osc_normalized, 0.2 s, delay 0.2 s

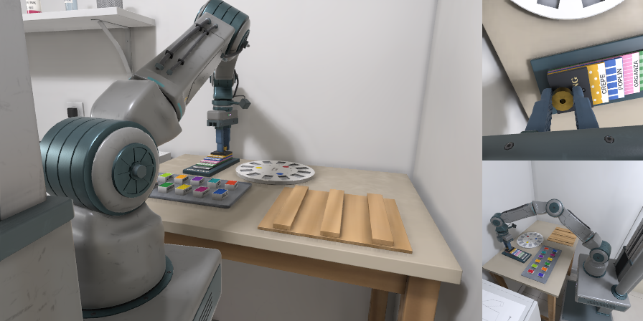R 705 1 52, 0 -1 -100, -94 35 0, 23. Base. Camera -296 -246 255, 96 18 -23, 19 -98 1

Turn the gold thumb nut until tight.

[0.000, 0.000, 0.000, 0.004, 0.005, -0.016, 0.34, 0.000, 0.000, 0.000]
